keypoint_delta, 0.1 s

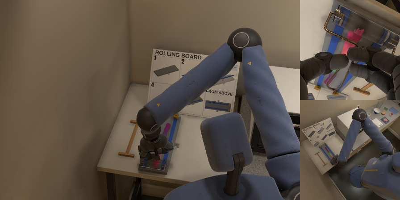R 26 1462 1433, 9 91 41, -98 15 -11, 0, tips 0 -14 159, 15 5 155, -15 10 161. Base. Camera 1527, 0 63 78, 100 0 0

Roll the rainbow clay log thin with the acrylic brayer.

R502496508495508484495507484t500505496i500505506m500495497 B500500500
